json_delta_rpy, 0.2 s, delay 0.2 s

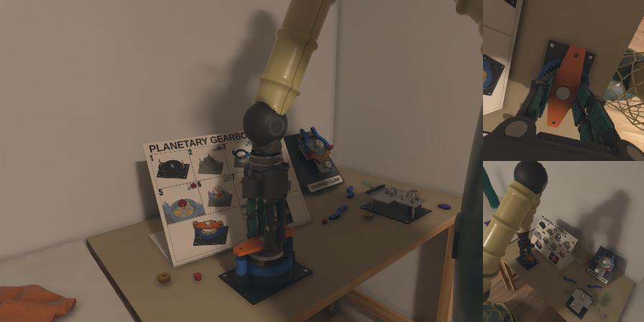R 534 -172 100, 0 0 -100, -95 31 0, 43. Base. Camera 198 386 431, 56 -79 -26, -82 -57 -3

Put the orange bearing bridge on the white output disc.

{"arm": {"position": {"x": 0.1, "y": -0.2, "z": -4.7}, "grip": 0.30}}
